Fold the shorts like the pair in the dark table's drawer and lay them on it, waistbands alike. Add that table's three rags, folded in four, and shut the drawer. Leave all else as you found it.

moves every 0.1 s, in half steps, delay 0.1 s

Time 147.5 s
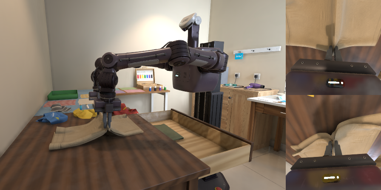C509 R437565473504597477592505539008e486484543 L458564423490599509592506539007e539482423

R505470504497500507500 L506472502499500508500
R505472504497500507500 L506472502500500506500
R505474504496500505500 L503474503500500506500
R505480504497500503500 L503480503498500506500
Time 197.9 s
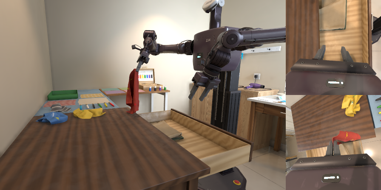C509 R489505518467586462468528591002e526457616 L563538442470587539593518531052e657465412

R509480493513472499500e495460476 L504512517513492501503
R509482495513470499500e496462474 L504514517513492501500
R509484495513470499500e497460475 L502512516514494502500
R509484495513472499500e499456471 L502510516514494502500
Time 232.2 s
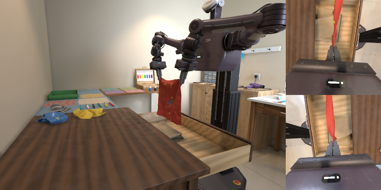C509 R529521533513594468408500462002e536433625 L553521475487594531592500539002e623453412

L502498501
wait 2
B502502500
B507509500
B515519500
B523529500
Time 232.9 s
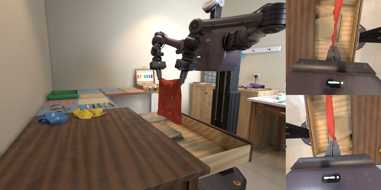C509 R528521529513594468408500462002e535433620 L552520472487594530592501539002e622453407

B530537501
B535543501
R503498499 B538547501
B538547500
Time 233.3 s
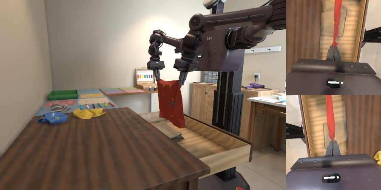C509 R522521508513594468408500461002e528433597 L546521450487594531592500539002e616453384

B537546500
B535544500
B532539501
B526532501
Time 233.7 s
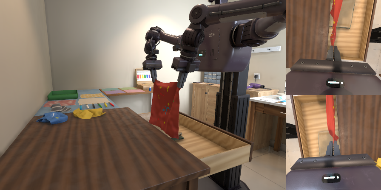C509 R515521483513594468408500461002e521433573 L539521425487594531592500539002e609453360

B519524500
B512515500
hold
hold
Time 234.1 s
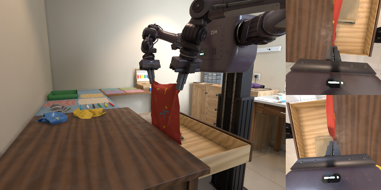C509 R512521470513594469408500461002e519433565 L536521413487594531592500540002e606453351

hold
hold
hold
hold
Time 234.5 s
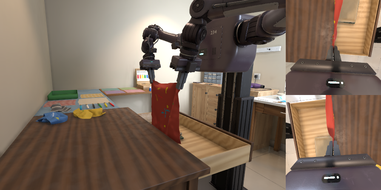C509 R512521472513594468408500461002e519433564 L536521415487594531592500540002e606453351

hold
hold
hold
hold
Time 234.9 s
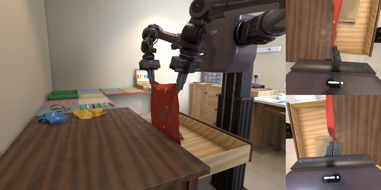C509 R512521471513594468408500461002e518433564 L536521414487594531592500540002e607453351

hold
hold
hold
hold
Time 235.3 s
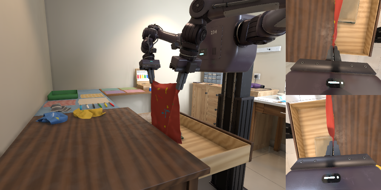C509 R512521471513594468408500461002e518433564 L536521414487594531592500540002e606453351

hold
hold
hold
hold
